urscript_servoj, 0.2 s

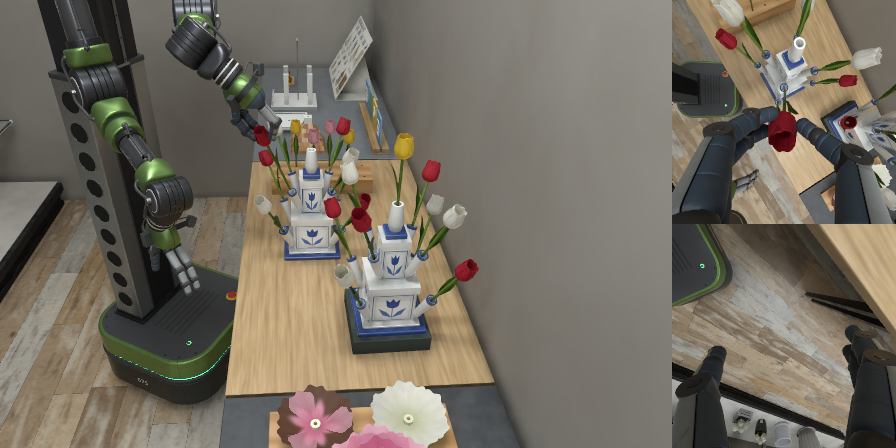R joints 26 8 67 -6 -106 -10, 407 -394 80, 12 -5 -99, 95 -27 13, 126, tips 0 -75 146, 12 74 147, -12 74 147. L joints -53 41 61 -47 -84 -143, 547 -194 385, 11 39 -91, 99 -9 8, 23, tips 0 22 145, 12 -15 146, -12 -22 146. Torso joints 845. Base. Camera 1113 -1084 873, -33 75 -57, 91 41 2
servoj([0.4563, 0.1342, 1.1637, -0.1128, -1.8542, -0.1685]) # right
rq_move(0) # right
set_thumb([0.000, -0.075, 0.146]) # right
set_index([0.012, 0.074, 0.147]) # right
set_middle([-0.012, 0.074, 0.147]) # right
servoj([-0.9301, 0.7147, 1.0678, -0.8189, -1.4718, -2.4882]) # left
rq_move(209) # left
set_thumb([0.000, 0.022, 0.145]) # left
set_index([0.012, -0.015, 0.146]) # left
set_middle([-0.012, -0.022, 0.146]) # left
set_torso([0.845])
set_base([0.000, 0.000, 0.0000])

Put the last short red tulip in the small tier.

servoj([-0.9133, 0.7061, 1.0748, -0.7986, -1.4740, -2.4965]) # left
rq_move(214) # left
set_thumb([0.000, 0.020, 0.145]) # left
set_index([0.012, -0.014, 0.146]) # left
set_middle([-0.012, -0.020, 0.146]) # left
set_base([0.000, 0.000, -0.0001])
